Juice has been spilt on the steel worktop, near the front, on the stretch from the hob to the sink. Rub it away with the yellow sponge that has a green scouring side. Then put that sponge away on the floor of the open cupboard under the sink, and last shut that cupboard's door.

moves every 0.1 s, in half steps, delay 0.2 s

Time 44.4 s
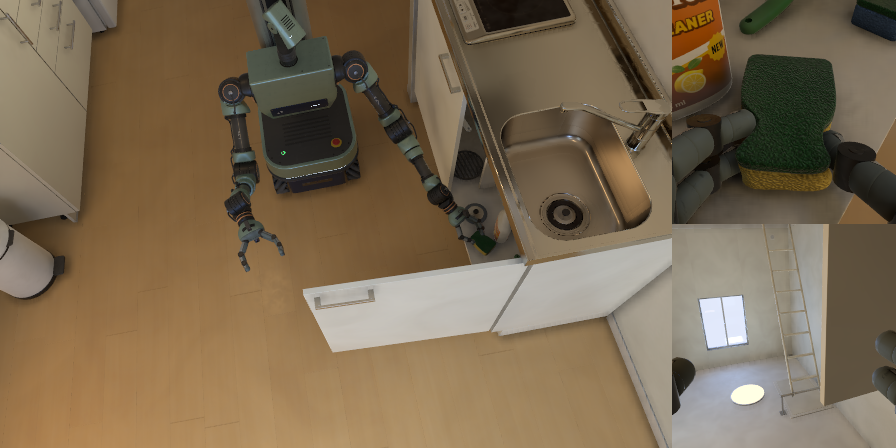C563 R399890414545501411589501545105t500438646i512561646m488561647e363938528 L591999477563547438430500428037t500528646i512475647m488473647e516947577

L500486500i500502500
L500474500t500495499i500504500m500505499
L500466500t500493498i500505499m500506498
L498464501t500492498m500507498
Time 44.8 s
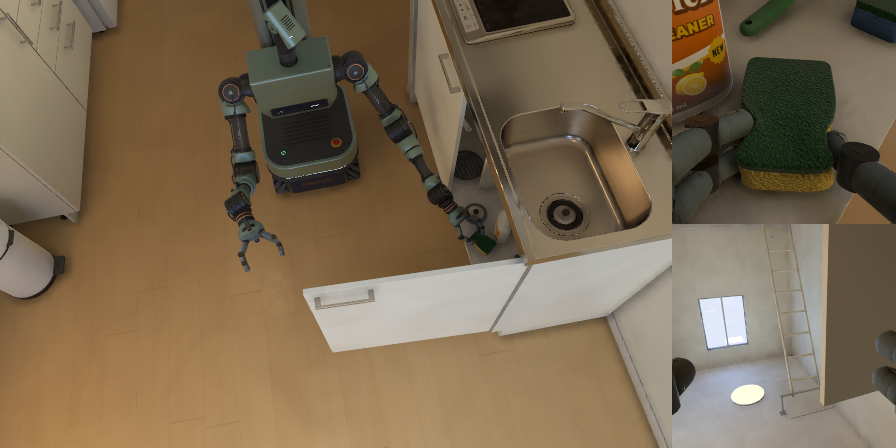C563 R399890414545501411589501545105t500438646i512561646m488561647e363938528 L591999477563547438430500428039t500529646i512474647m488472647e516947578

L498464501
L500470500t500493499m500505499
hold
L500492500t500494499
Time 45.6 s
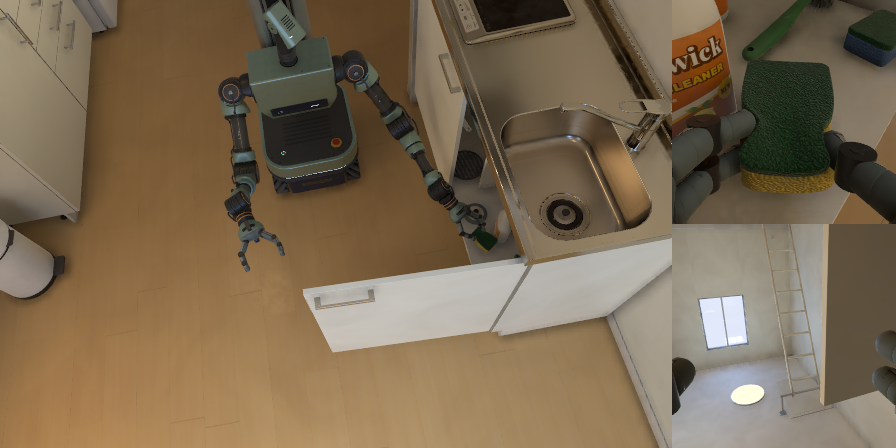C563 R399890414545501411589501545105t500438646i512561646m488561647e363938528 L591994477563547438430500428036t500528646i512475647m488473647e518948582

L474480512
L459474516502500499500t500494498i500504499m500506499
L448470515502502496500t500490498i500506499m500508499
L441464503502508493500t500488497i500507498m500509498
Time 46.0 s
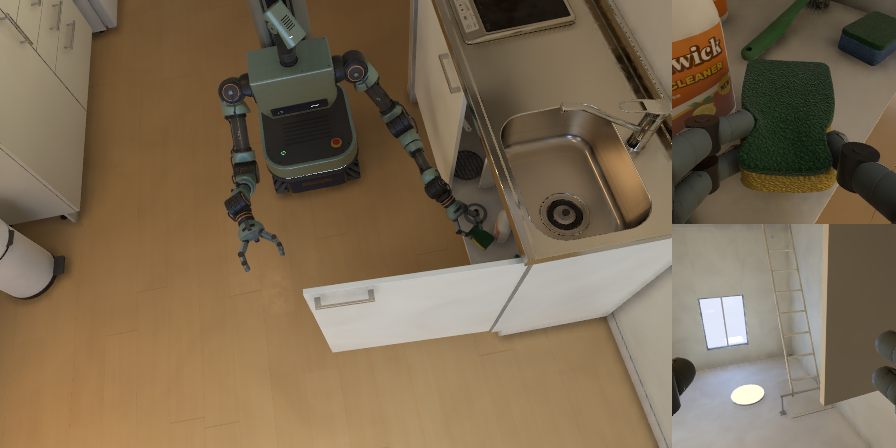C563 R399890414545501411589501545105t500438646i512561646m488561647e363938528 L587992479563547438430500428039t500530646i512475646m488472647e518949586

L440458488504512489500
L439450477505514484500t500492498i500505499m500507498
L438446469505518481500t500495499i500503500m500505499
L437442465506520478500t500497499i500502500m500504499
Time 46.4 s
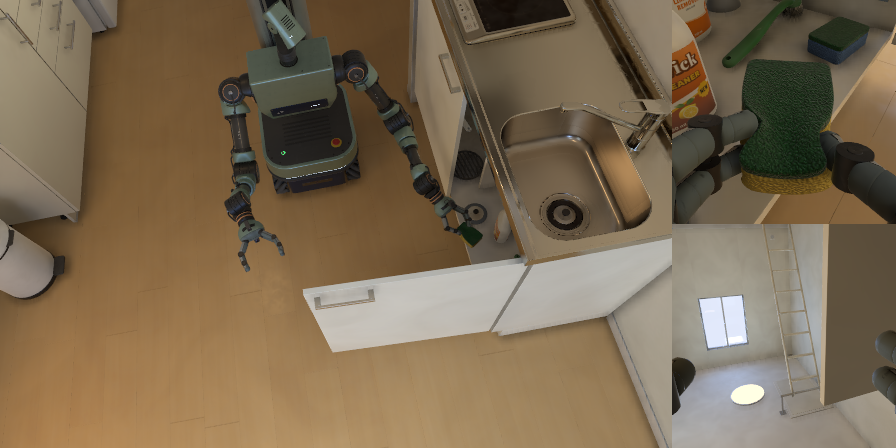C563 R399890414545501411589501545105t500438646i512561646m488561647e363938528 L574984479562544436426507433033t500525645i512477646m488474647e515953592

L438436462506520475500t500497500i500501500
L439430461506518472500t500497500m500503500
L440426458505520471500t500497500i500501500
L446428456507520469500
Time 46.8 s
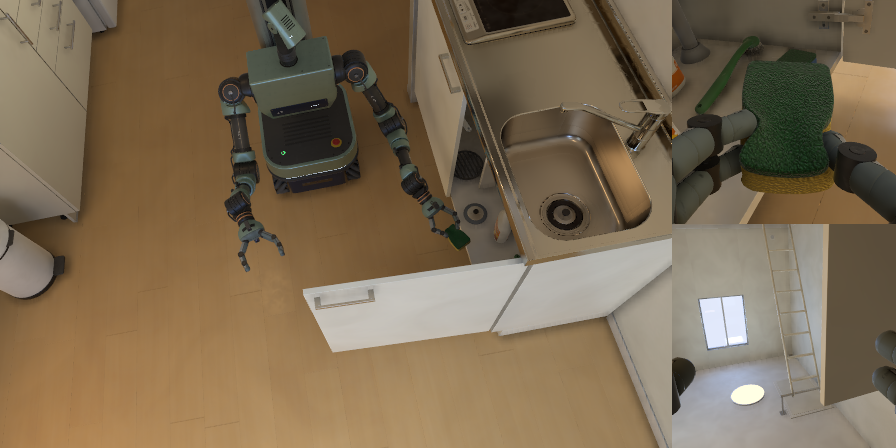C563 R399890414545501411589501545105t500438646i512561646m488561647e363938528 L561971471560537429420523445036t500528646i512476647m488473647e510955590

L449430454507518469500t500496499m500504499
L452430448508518471500
L454430444510518470500
L458432439511520469500t500496499i500502499
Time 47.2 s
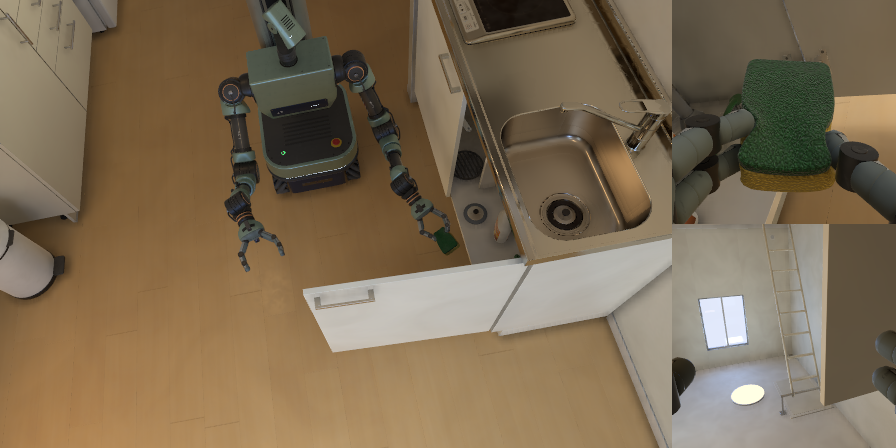C563 R399890414545501411589501545105t500438646i512561646m488561647e363938528 L549956461557528423421544458039t500529646i512475647m488472647e502957583

L458434436511520469500t500495499
L460436435511520471500t500494499i500503499m500505499
L458440433509520473500t500492498i500504499m500506499
L458436429511520471500i500505499m500507498
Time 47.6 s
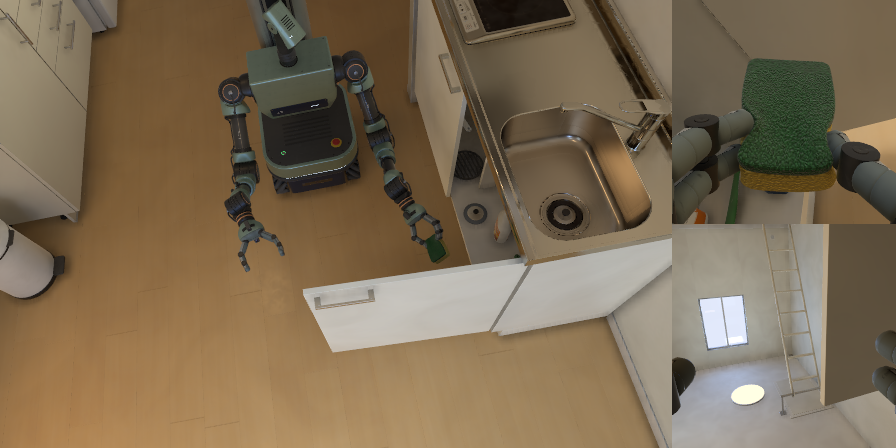C563 R399890414545501411589501545105t500438646i512561646m488561647e363938528 L540941447551522417428564473040t500530646i512474647m488472647e496953571

L456436430511520471500
L453432430508522471500
L451436434508522474500
L451432437506520472500i500503499m500505499
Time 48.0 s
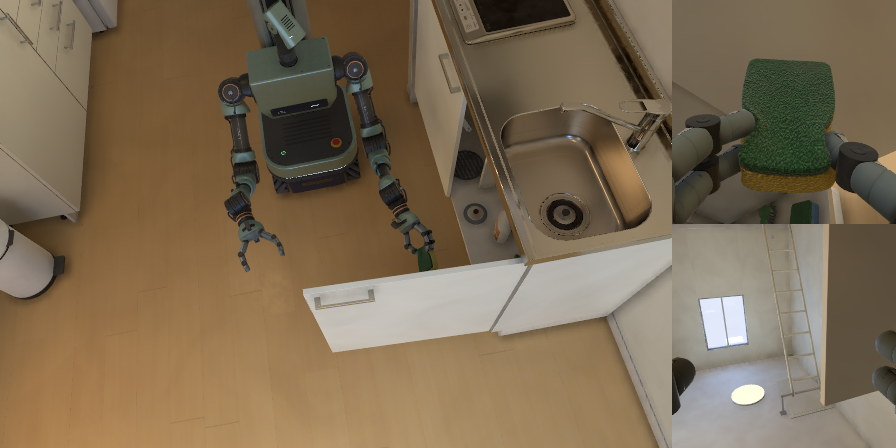C563 R399890414545501411589501545105t500438646i512561646m488561647e363938528 L529926429541518411443581490037t500528646i512475647m488473647e491943555

L448430439506520472500
L446430443504520472500t500494499
L444426447504520472500
L442424451502520470500
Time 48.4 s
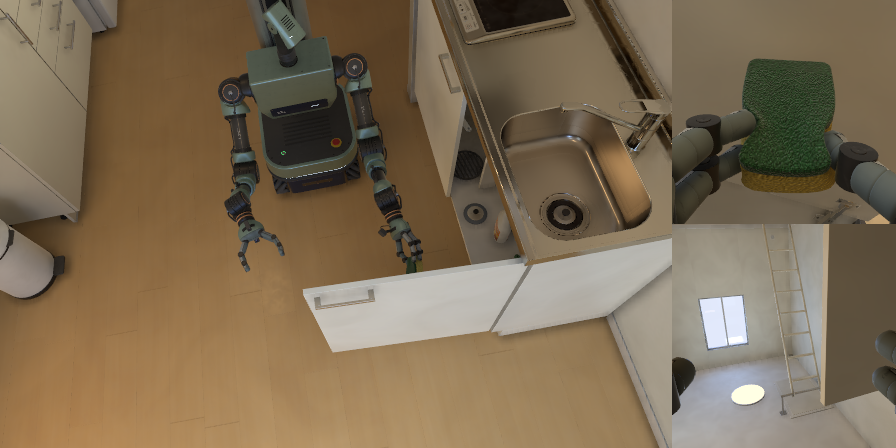C563 R399890414545501411589501545105t500438646i512561646m488561647e363938528 L519914417532516407457590500037t500528646i512476647m488473647e488935546

L443424456501520472500
L443428463501518472500
L445428469499516473500t500495499
L450436475497514477500m500504500
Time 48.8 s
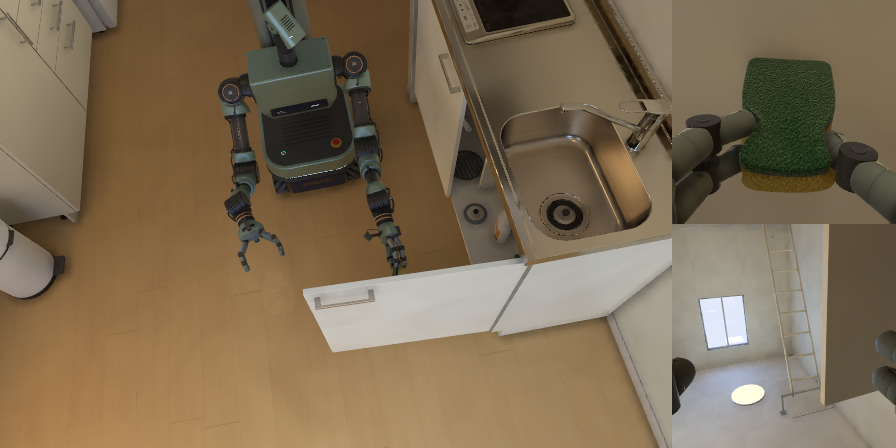C563 R399890414545501411589501545105t500438646i512561646m488561647e363938528 L506898406521511403479597507037t500528646i512475647m488473647e484922537

L458448482498512481500i500502500
L470460488499508486500
L479470493500506490500m500505499
L489484499
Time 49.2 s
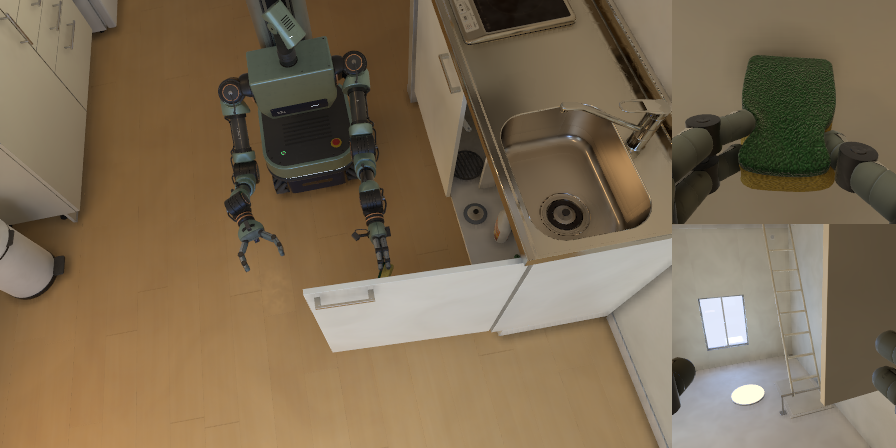C563 R399890414545501411589501545105t500438646i512561646m488561647e363938528 L496885401513507401496600507038t500529646i512475647m488472647e481912532

L496494501499502498500t500496499m500505499
hold
Li500502499
Li500503499
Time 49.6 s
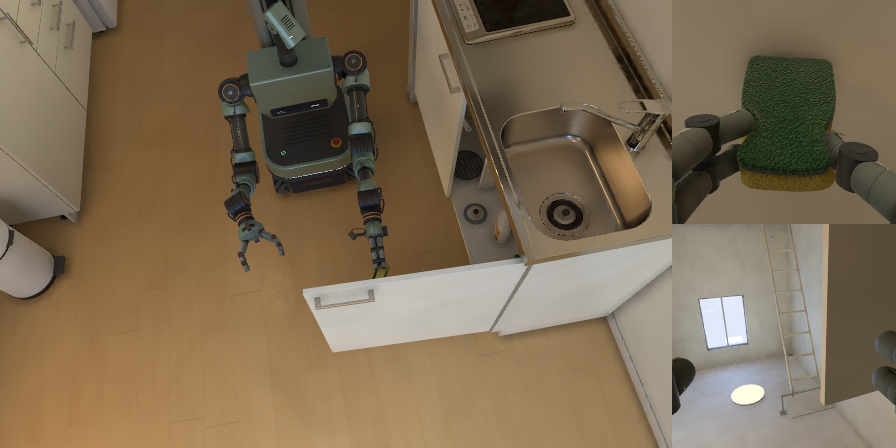C563 R399890414545501411589501545105t500438646i512561646m488561647e363938528 L494883400511507401500600507038t500529646i512474647m488472648e480909531

Lt500494499m500506499
L502498503t500493498i500504499
Li500505499m500507498
hold
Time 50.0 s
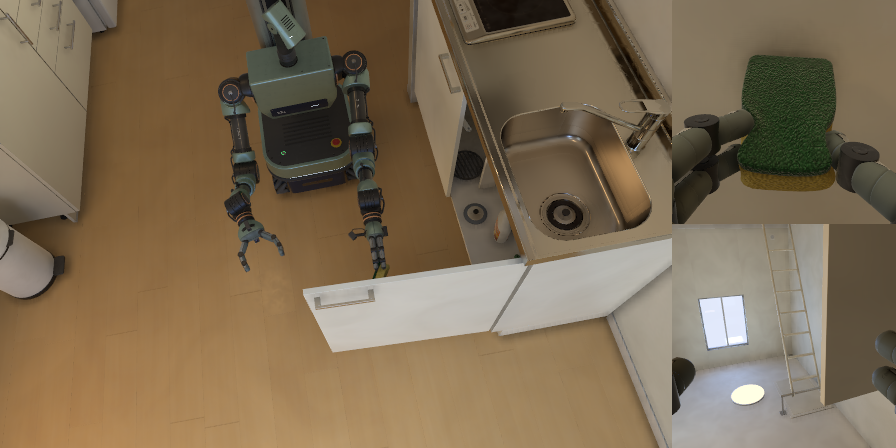C563 R399890414545501411589501545105t500438646i512561646m488561647e363938528 L494883400511507401500600507039t500529646i512474647m488472648e480909531

hold
hold
R500492503 L500492503
R500482503e501486502 L500482503t500494499m500505499e499482498
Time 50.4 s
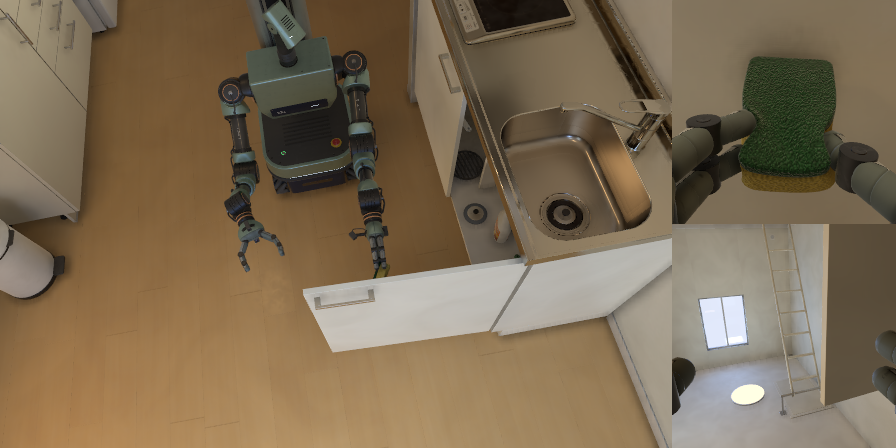C563 R399890414545501411589501545105t500438646i512561646m488561647e363938528 L494883400511507401500600507037t500528646i512476647m488473647e480909531

R498472501e501474502 L500470503i500503499e500470500
R500464503e501464502 L500462503e500462500
R500458500e502460499 L500458500e499456498
R501448502e502456496 L501450502e500452497
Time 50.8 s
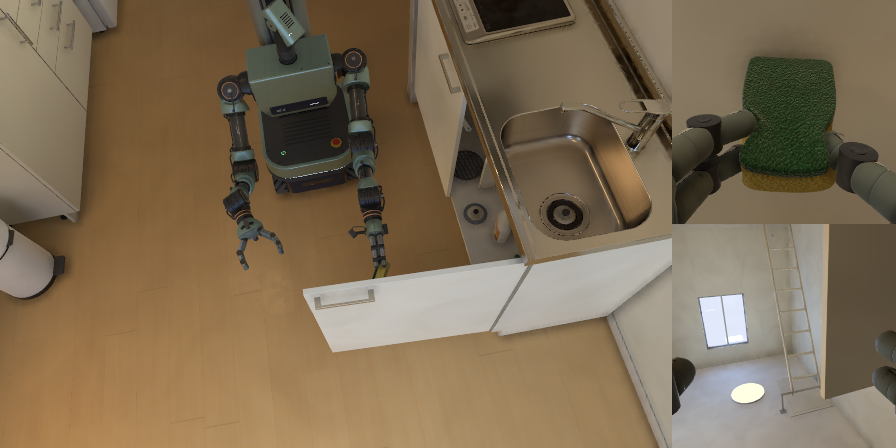C563 R399886414545501411589501545105t500438646i512561646m488561647e363935528 L494878400511507401500600507037t500528646i512476647m488473647e480906531

R501446502e502454496 L500446503e500450497
R500448503e502454499 L500448503e499452498
R498456501e500458500 L500454503e499454498
R500456500e500458500 L501456502e499454498
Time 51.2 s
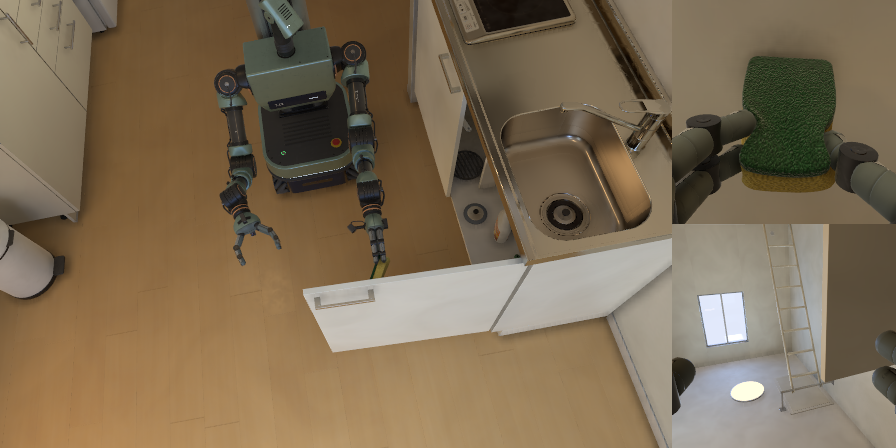C563 R399875414545501411589501545105t500438646i512561646m488561647e363925527 L494868400511507401500600507037t500528646i512476647m488473647e480897531

R501456502e502458499 L501458502t500495499e499456498
R501456502e501460502 L500458503e499456498
R500456503e501458502 L500456503e499456498
R500456503e500458500 L500456503e499454498
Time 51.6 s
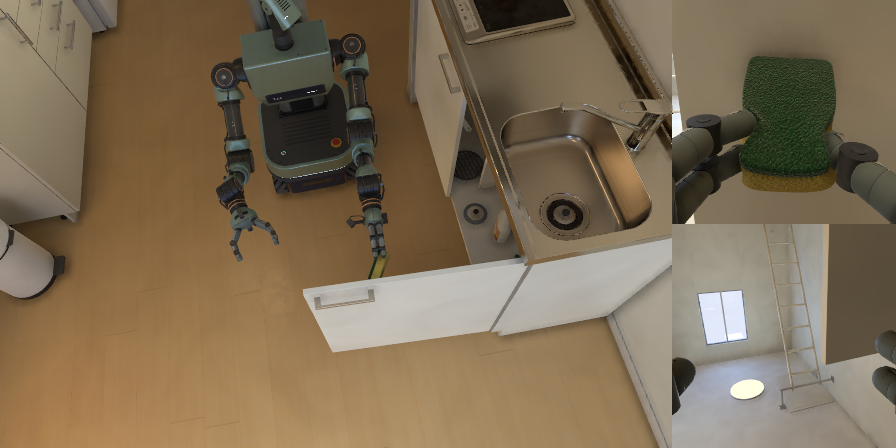C563 R399866414545501411589501545105t500438646i512561646m488561647e363916527 L494859400511507401500600507037t500528646i512476646m488473647e480887531

R498454501e502456499 L500454503e499452498
R500454500e502456499 L500452503e499452498
R501456502e502458499 L500454503e499454498
R501454502e502458499 L501456502e499454498
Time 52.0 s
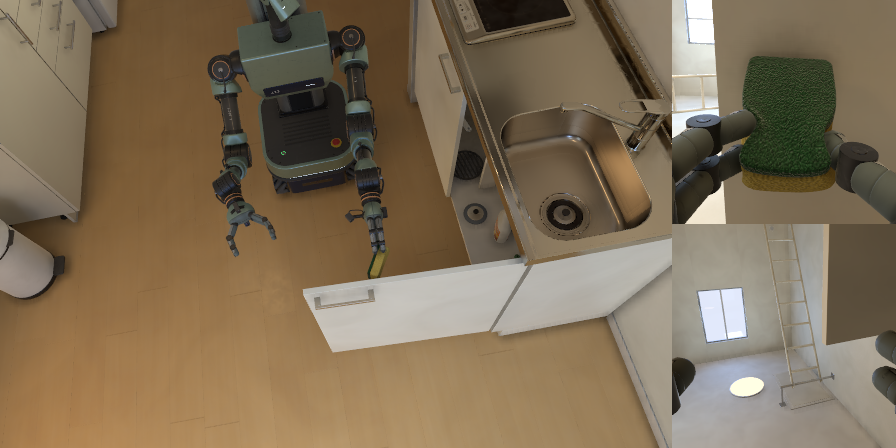C563 R399856414545501411589501545105t500438646i512561646m488561647e363907527 L494849400511507401500600507037t500529646i512476646m488473647e480878531

R500458503e501460502 L501458502e499456498
R500456503e500458500 L500456503e499456498
R498456501e500458500 L500458503e499456498
R498456501e500458500 L500458503e499456498
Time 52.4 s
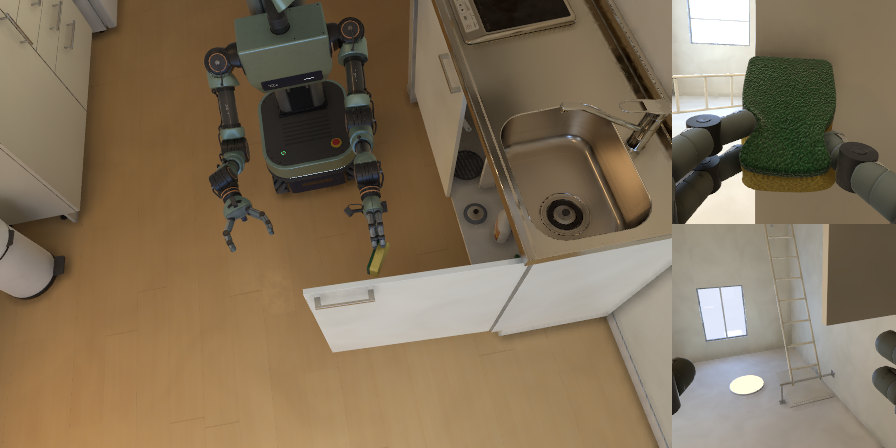C563 R399848414545501411589501545105t500438646i512561646m488561647e363897527 L494840400511507401500600507037t500529646i512476646m488473647e480869531

R501458502e502458499 L500456503e499454498
R501458502e503460500 L500456503e499454498
R501456502e502458499 L500454503e499454498
R500460503e501460502 L500460503e499458498
